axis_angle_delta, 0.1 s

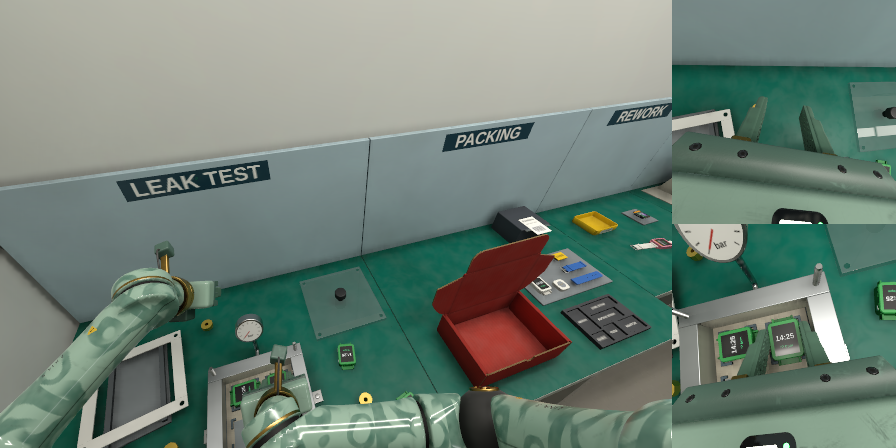R 391 8 61, 65 -1 -76, -2 -100 0, 38. L 577 122 169, 62 -16 -77, -25 -97 0, 43. Base. Camera 119 -27 678, 74 -25 -63, -32 -95 0

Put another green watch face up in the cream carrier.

right position: 0.0 0.0 0.0; rotation: 0.77 -0.64 -0.09 0.1; gripper: 2.8
left position: 0.0 -0.7 0.0; rotation: -0.32 -0.95 0.00 1.0
